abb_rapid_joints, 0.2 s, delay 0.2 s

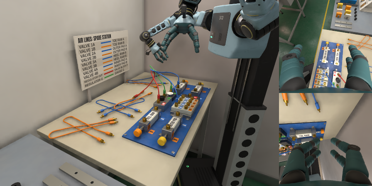R joints 106 65 -128 91 -64 104 -43, 328 -381 207, -67 7 -74, -35 -91 23, 26, tips 18 -21 131, 19 21 131, -19 21 131, -19 -21 131. L joints 143 30 -117 131 -70 102 64, 346 201 386, 22 60 -77, 94 -35 0, 112, tips 19 66 131, 19 -66 131, -19 -66 131, -19 66 131. Torso joints 842. Base. Camera 506 910 495, 1 -92 -40, -100 -1 -2
T_ROB_R: MoveAbsJ [106.0,65.2,-128.3,91.4,-64.3,104.1,-43.2], vmax, fine, tool0;
T_ROB_R: g_MoveTo 25.7;
T_ROB_R: Set_thumb [18.2,-21.0,130.7];
T_ROB_R: Set_index [18.6,20.9,131.4];
T_ROB_R: Set_middle [-18.6,21.1,130.9];
T_ROB_R: Set_ring [-18.6,-21.1,130.9];
T_ROB_L: MoveAbsJ [142.7,29.6,-117.4,131.3,-70.1,102.0,63.8], vmax, fine, tool0;
T_ROB_L: g_MoveTo 111.7;
T_ROB_L: Set_thumb [18.6,66.1,131.1];
T_ROB_L: Set_index [18.6,-66.1,131.0];
T_ROB_L: Set_middle [-18.6,-66.1,131.0];
T_ROB_L: Set_ring [-18.6,66.1,131.0];
Set_torso [842.1];
Set_base [0.0,0.0,0.0];

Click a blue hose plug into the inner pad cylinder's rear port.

T_ROB_R: MoveAbsJ [81.1,49.9,-126.7,62.2,-56.9,99.1,-75.2], vmax, fine, tool0;
T_ROB_R: g_MoveTo 25.8;
T_ROB_R: Set_index [18.6,21.2,130.9];
T_ROB_R: Set_middle [-18.6,21.2,130.9];
T_ROB_R: Set_ring [-18.6,-21.2,130.8];
T_ROB_L: MoveAbsJ [142.7,29.6,-117.3,131.4,-69.9,102.0,64.0], vmax, fine, tool0;
